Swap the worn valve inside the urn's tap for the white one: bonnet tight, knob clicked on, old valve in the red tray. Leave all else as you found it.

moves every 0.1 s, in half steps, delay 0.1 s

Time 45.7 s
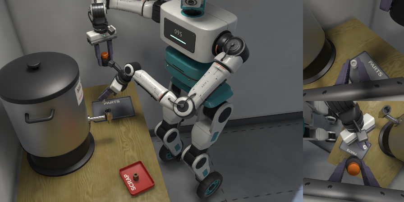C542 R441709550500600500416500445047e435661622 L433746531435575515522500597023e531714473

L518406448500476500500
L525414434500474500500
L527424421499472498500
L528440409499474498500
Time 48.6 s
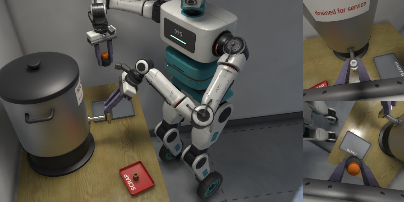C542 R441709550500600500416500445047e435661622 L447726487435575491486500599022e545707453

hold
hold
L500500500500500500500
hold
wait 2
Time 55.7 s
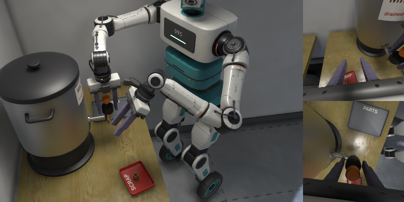C542 R449730488500600500594500533061e443667562 L461716445439577483473500596047e566699438

R499500498500454500500
R500500500500412500500
R500500500500392500500
R500500500500388500500e499496498
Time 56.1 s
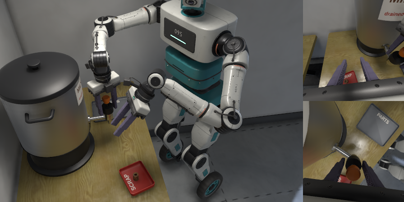C542 R449730487500600500571500571061e443668562 L461716445439577483473500596047e566699438

R500500500500388500500
R500500500500388500500
R500500500500388500500
R500500500500388500500e499496498
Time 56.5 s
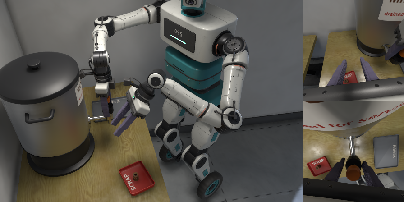C542 R449730487500600500494500600061e443668562 L461716445439577483473500596047e566699438

R500500500500388500500
R500500500500388500500
R500500500500388500500e499498498
R500500500500390500500
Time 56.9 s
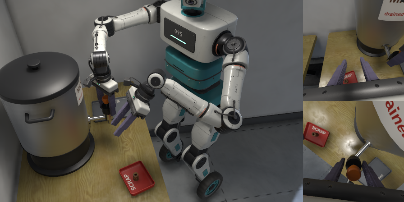C542 R449730487500600500421500562061e443668562 L461716445439577483473500596047e566699438

R500498500500390500500
R500500500500388500500e499498498
R500500500498388501500
R500500500498396501460
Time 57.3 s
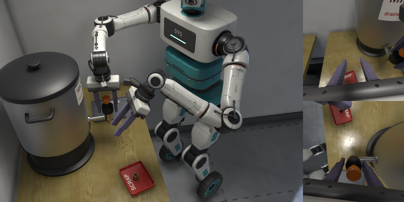C542 R449730487500600500401500483061e443667562 L461716445439577483473500596047e566699438

R500500500500434500460
R500500500501476502460
R500500500501498502460
R500500500500508500490
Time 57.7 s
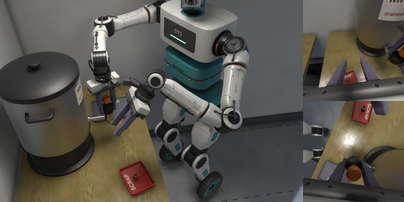C542 R449730487500600500416500446048e443668562 L461716445439577483473500596047e566698438

R500500500500544500490e498494501
R500500500500584500490
R500502500500602500500
R500502500500606500500e499500498
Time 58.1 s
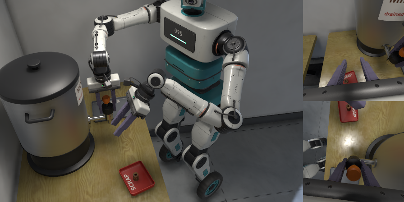C542 R449730487500600500401500485048e443667563 L461716445439577483473500596047e566698438

R500502500500606500500
R500502500500606500500
R500502500500606500500e499500498
R500502500500606500500
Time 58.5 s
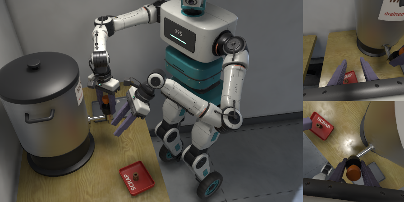C542 R449730487500600500420500561048e443667562 L461716445439577483473500596047e566698438

R500502500500606500500
R500502500500604500500e499500498
R500502500500604500500
R500502500500606500500
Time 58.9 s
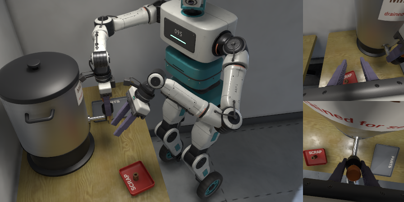C542 R449730487500600500487500599048e443667562 L461716445439577483473500596047e566699438

R500502500500606500500e500502500
R500502500500606500500
R500502500499606498500
R500502500499598498500e498498501
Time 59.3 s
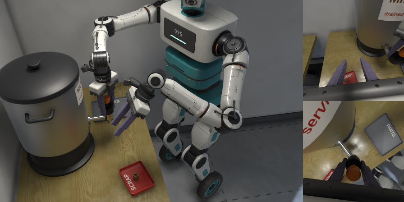C542 R449730487500600500562500579048e443668562 L461716445439577483473500596047e566699438

R500500500500562500500
hold
hold
hold
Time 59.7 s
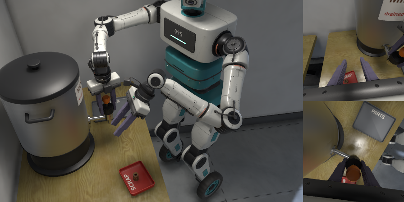C542 R449730487500600500586500551048e443667562 L461716445439577483473500596047e566699438

R500500500500500500513
hold
hold
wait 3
R500500500500476500500
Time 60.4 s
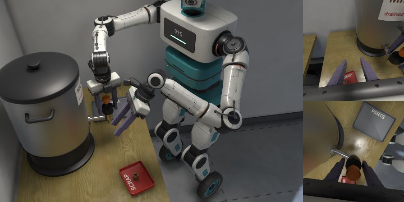C542 R449730487500600500586500551061e443667562 L461716445439577483473500596047e566699438

R500500500500434500500
R500500500500406500500
R500500500500396500500
R500500500500394500500e499496498
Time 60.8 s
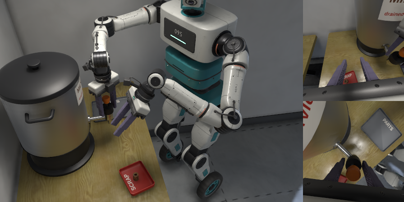C542 R449730487500600500566500575061e443668562 L461716445439577483473500596047e566699438

R500500500500394500500
R500500500500396500500
R500500500500396500500e498498501
R500500500500394500500
